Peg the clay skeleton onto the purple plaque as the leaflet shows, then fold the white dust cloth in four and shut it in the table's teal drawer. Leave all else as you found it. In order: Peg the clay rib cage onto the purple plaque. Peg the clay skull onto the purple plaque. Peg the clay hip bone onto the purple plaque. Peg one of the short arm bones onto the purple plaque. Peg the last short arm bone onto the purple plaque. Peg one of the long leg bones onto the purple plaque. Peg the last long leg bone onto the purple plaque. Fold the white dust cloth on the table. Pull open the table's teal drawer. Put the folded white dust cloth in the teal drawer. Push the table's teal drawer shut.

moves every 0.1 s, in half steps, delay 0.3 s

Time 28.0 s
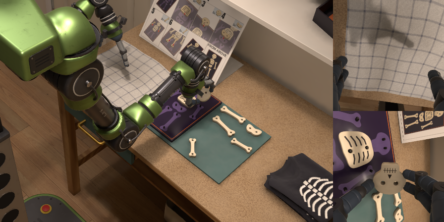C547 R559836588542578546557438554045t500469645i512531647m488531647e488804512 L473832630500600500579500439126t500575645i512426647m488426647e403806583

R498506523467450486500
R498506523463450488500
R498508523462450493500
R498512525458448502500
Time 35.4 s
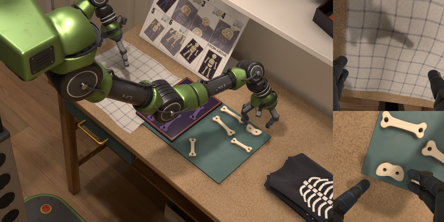C547 R609845566500600500404500526061t500461645i512539647m488539647e519781523 L474832630500600500579500439126t500575645i512426647m488426647e403806583

R496512499
R494524499
R492536499
R494540499
R496536499
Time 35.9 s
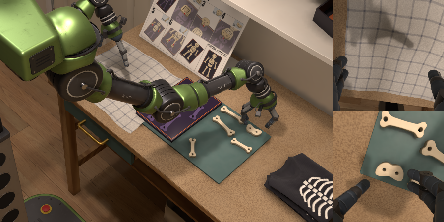C547 R608846566500600500404500526061t500461645i512539647m488539647e519781523 L474832630500600500579500439126t500575645i512426647m488426647e403806583

R498528498
R498516498
hold
hold
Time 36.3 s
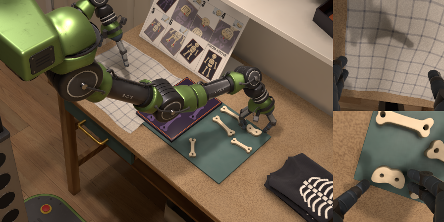C547 R608852566500600500404500526061t500461645i512539647m488539647e520780524 L474832630500600500579500439126t500575645i512426647m488426647e403806583

hold
Rt500504500i500496500m500496500
Rt500505500i500495500m500495500
Ri500495500m500495500
Rt500505500i500495500m500495500
Rt500502500i500499500m500498500
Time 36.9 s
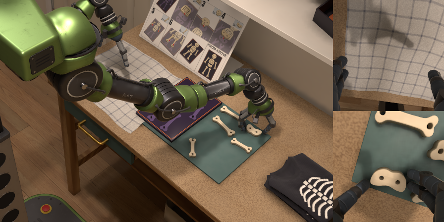C547 R608854566500600500404500526060t500461645i512538647m488538647e520779524 L473832630500600500579500439126t500575645i512426647m488426647e403806583

Rt500506499i500496499m500495499
Rt500511498i500492499m500491499
Rt500513497i500491498m500489498
R498496498t500512497i500490498m500490498
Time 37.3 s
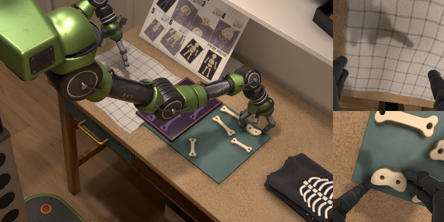C547 R608854566500600500404500526052t500465645i512533647m488535647e520779524 L473832630500600500579500439126t500575645i512426647m488426647e403806583

R498486498t500506499i500494499m500494499
R496474499t500500501i500499500m500499500
R492452499t500494502i500503501m500504501
R482436503t500490503i500507502m500507502
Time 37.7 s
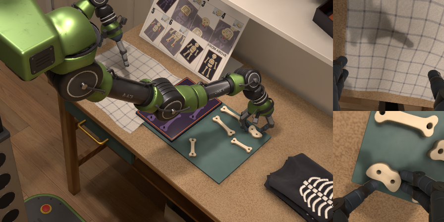C547 R608854566500600500404500526032t500477643i512525645m488525645e520780524 L474832630500600500579500439126t500575645i512426647m488426647e403806583

R454440515
R437458520500502500500m500504501
R446480516
R469490508
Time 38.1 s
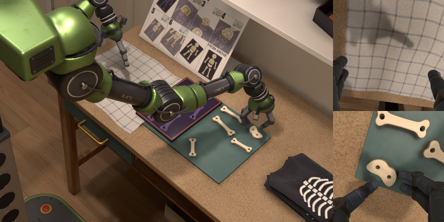C547 R607848566500600500404500526035t500474644i512526646m488526646e518782523 L474832630500600500579500439126t500575645i512426647m488426647e403806583

hold
hold
hold
hold
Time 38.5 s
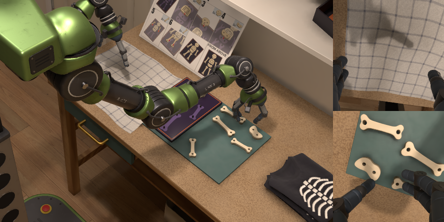C547 R599843569501600500404501527044t500469646i512530647m488530647e512787522 L473832630500600500579500439126t500575645i512426647m488426647e403806583

B501494500
B502481500
B503466500
B504457501
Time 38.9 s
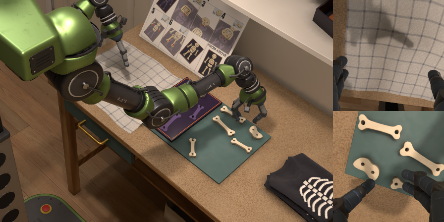C547 R599843569500600500404500527044t500469646i512530647m488530647e512787522 L474832630500600500579500439126t500575645i512426647m488426647e403806583

B504458500
B503468500
B501485500
hold
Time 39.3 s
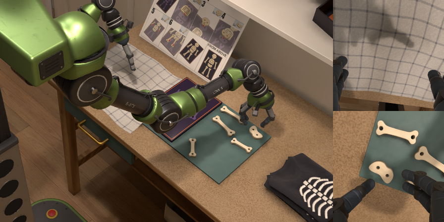C547 R608843563501600499404501527044t500469646i512530647m488530647e522787515 L482832624500600499579500439126t500575645i512426647m488426647e412806576

hold
hold
hold
hold
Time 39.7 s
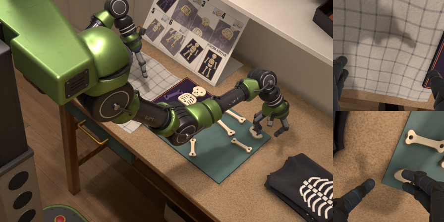C547 R616843556500600500404500527044t500469646i512530647m488530647e528787510 L491831617499600500579501439126t500575645i512426647m488426647e419806571

hold
hold
hold
hold
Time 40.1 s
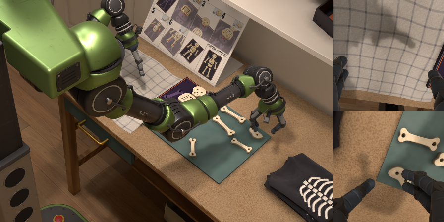C547 R615843557500600500404500527044t500469646i512530647m488530647e528787511 L489832618500600499579500439126t500575645i512426647m488426647e419806571

hold
hold
hold
hold
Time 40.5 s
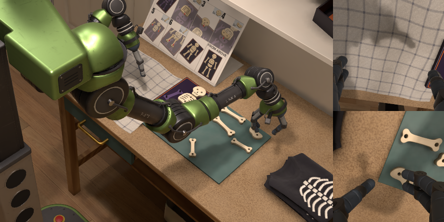C547 R615843557500600500404500527044t500469646i512530647m488530647e528787510 L489832618500600500579500439126t500575645i512426647m488426647e419806571

R498498498500508500500t500493500i500508500m500507500
R496498501500516500500t500488500i500512500m500512500
R496498501500532500500
R496498501500544500500
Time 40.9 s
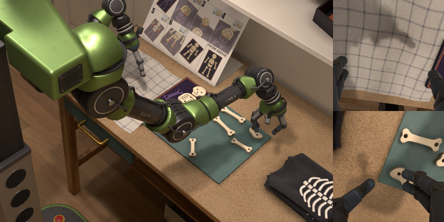C547 R615843557500600500404500527044t500469646i512530647m488530647e528787510 L489832618500600500579500439126t500575645i512426647m488426647e419806571

R496498501500554500500
R496498503500558500500
R496498503500558498500
R494498503500560500500
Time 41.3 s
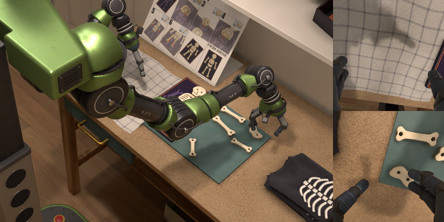C547 R615843557500600500408500540066t500458646i512540647m488541647e530785512 L489832618500600500579500439126t500575645i512426647m488426647e419806571

R494498501500560500500
R494496501500560500500
R494496501502558498500
R494494501503558493500
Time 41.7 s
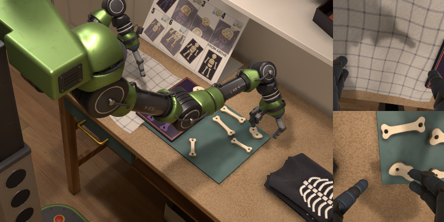C547 R615843558500600500426500567067t500457646i512541647m488541647e533779516 L489832618500600500579500439126t500575645i512426647m488426647e419806571

R494494501506560491500
R494492501508560490500
R494492501511560492500
R494492499511560492500
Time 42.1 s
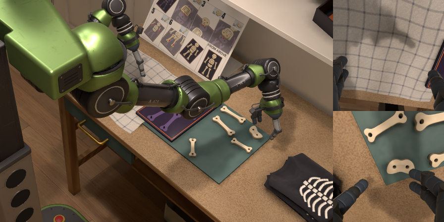C547 R614843558501600501452500588067t500457646i512541647m488542647e538771521 L489832618500600500579500439126t500575645i512426647m488426647e419806571

R494492499511558494500
R492492499511558494500
R492494499513558495500
R492494501513560495500
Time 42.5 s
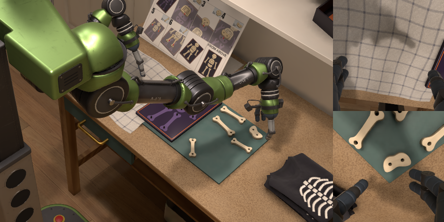C547 R614842559507600505484497599067t500457646i512541647m488542647e540768522 L489832618500600500579500439126t500575645i512426647m488426647e419806571

R494492501513560495500
R494492499514558497500
R494494499514558499500
R492496499513558502500
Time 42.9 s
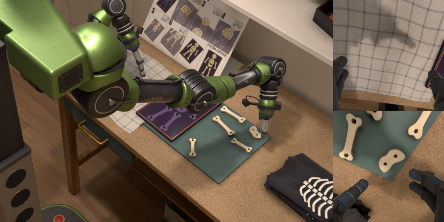C547 R613842560513599508516490598067t500457646i512541647m488542647e541766521 L489832618500600500579500439126t500575645i512426647m488426647e419806571

R492496501513558504500
R492496501513558504500
R494496499513558504500
R494498499513558506500
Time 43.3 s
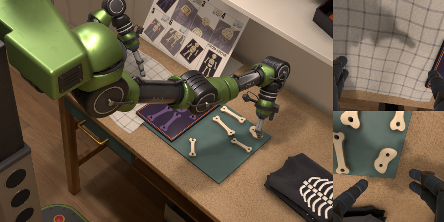C547 R613841560517598511547483587067t500457646i512541647m488542647e543766520 L489832618500600500579500439126t500575645i512426647m488426647e419806571

R494498501511558506500
R494498501511558506500
R494498501511558506500
R494498501512558508500
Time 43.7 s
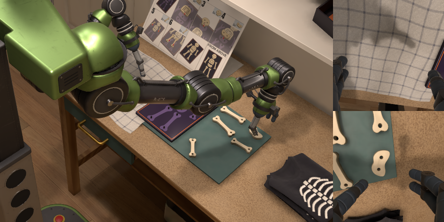C547 R613841561518598512572479566067t500457646i512541647m488542647e545765518 L489832618500600500579500439126t500575645i512426647m488426647e419806571

R492498501510558508500
R492500501510558510500
R494500501508558511500
R494500501508558513500
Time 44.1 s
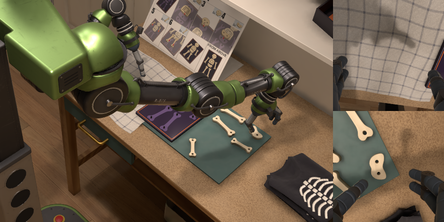C547 R612841561518598511590479538067t500457646i512541647m488542647e546765516 L489832618500600500579500439126t500575645i512426647m488426647e419806571

R494500503506558513500
R494502501505558513500
R494502501504558511500
R494502501502560512500
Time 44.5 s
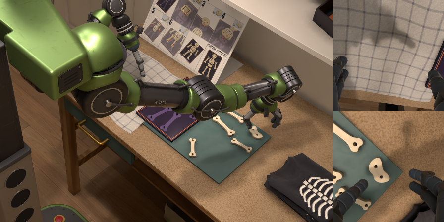C547 R612842562516598510598483506067t500457646i512541647m488542647e547765514 L489832618500600500579500439126t500575645i512426647m488426647e419806571

R494502501502560512500
R494502503502560512500
R494502503500558512500
R494502503498558513500
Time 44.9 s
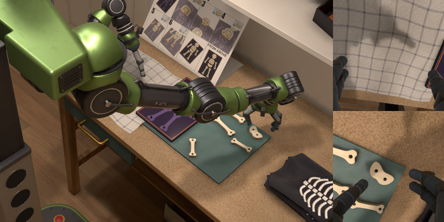C547 R611843562512599508596490474067t500457646i512541647m488542647e548766512 L489832618500600500579500439126t500575645i512426647m488426647e419806571

R494504503498558513500
R494502503498560511500
R494504503496560511500
R494502501496560509500
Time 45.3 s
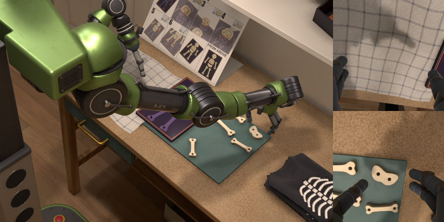C547 R611844563507600504583497444067t500457646i512541647m488542647e547768510 L489832618500600500579500439126t500575645i512426647m488426647e419806571

R494502501497560507500
R494500503498556502500
R494500503500548502500
R496498501502536500500
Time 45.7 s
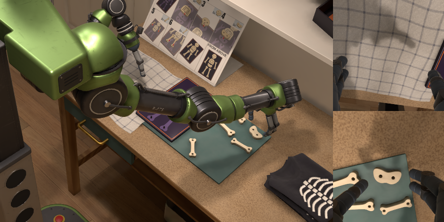C547 R611844563501600500560500420067t500457646i512541647m488542647e545772509 L489832618500600500579500439126t500575645i512426647m488426647e419806571

R496498501502522500500
hold
hold
hold
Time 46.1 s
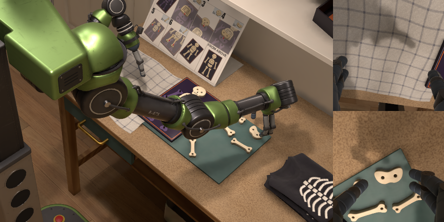C547 R610845564499600500535500406067t500457646i512541647m488542647e541778507 L489832618500600500579500439126t500575645i512426647m488426647e419806571

hold
R498510498
R496524499498500498500
R496536499
R496540499
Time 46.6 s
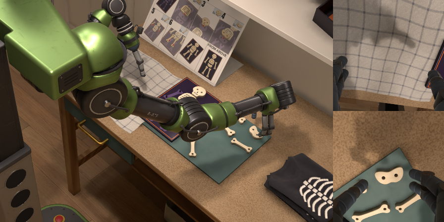C547 R610845564500600500531500405067t500457646i512541647m488542647e540780506 L489832618500600500579500439126t500575645i512426647m488426647e419806571

R498534498
R498526498
R498514500
hold
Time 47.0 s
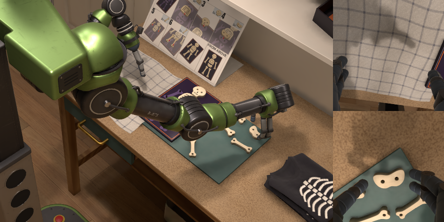C547 R610850564500600499531499405067t500457646i512541647m488542647e540779507 L489832618500600500579500439126t500575645i512426647m488426647e419806571

hold
R496500499
hold
hold
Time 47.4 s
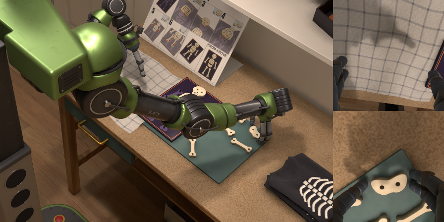C547 R610853564500600499531499405067t500457646i512541647m488542647e541778507 L489832618500600500579500439126t500575645i512426647m488426647e419806571

hold
Rt500504500i500496500m500496500
Rt500507500i500494500m500494500
Rt500504500i500497500m500497500
Rt500509498i500493499m500493499
Rt500514497i500489498m500489498
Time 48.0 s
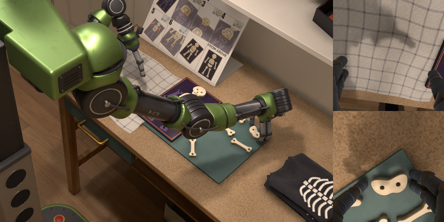C547 R610854564500600499531499405067t500458646i512541647m488541647e541778507 L489832618500600500579500439126t500575645i512426647m488426647e419806571

Rt500514497i500488498m500489498
R498494498t500513498i500488498m500490499
R498484498m500490499
R496472499
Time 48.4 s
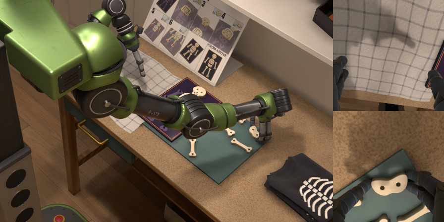C547 R610854564500600499531499405053t500465645i512536646m488535646e541778507 L489832618500600500579500439126t500575645i512426647m488426647e419806571

R492450501502498500500
R483434505
R450440517500492500500
R414458530500488500500
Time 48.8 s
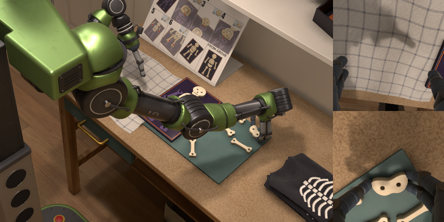C547 R610852564500600499531499405052t500466645i512535646m488534646e540778507 L489832618500600500579500439126t500575645i512426647m488426647e419806571

R384480542500482500500
R370494546500480500500
R364502547500480500500
R362504548500480502500
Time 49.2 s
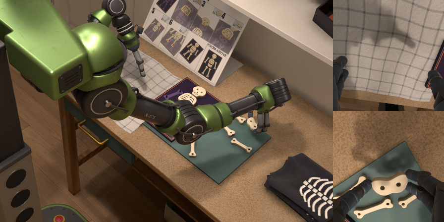C547 R604844566501600500534500406052t500466645i512535646m488534646e535784506 L489832618500600500579500439126t500575645i512426647m488426647e419806571

R362506548500480502500
R362506548500480502500
R365508549500480500500
R365506549500480500500
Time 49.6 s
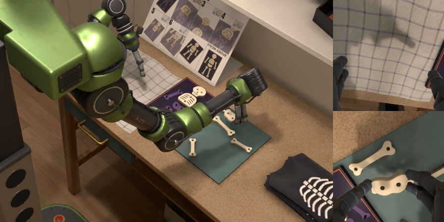C547 R583843574501600500544500410052t500466645i512535646m488534646e521794506 L489832618500600500579500439126t500575645i512426647m488426647e419806571

R365506549500480502500
R370506546500480502500
R391504538500484502500
R418504527500488500500
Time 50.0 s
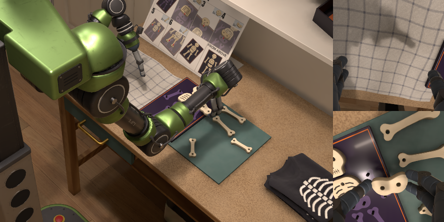C547 R562845581501600500554500416052t500466645i512535646m488534646e510799506 L489832618500600500579500439126t500575645i512426647m488426647e419806571

R450502515
R475500507
R492498501502498502500
R498498498
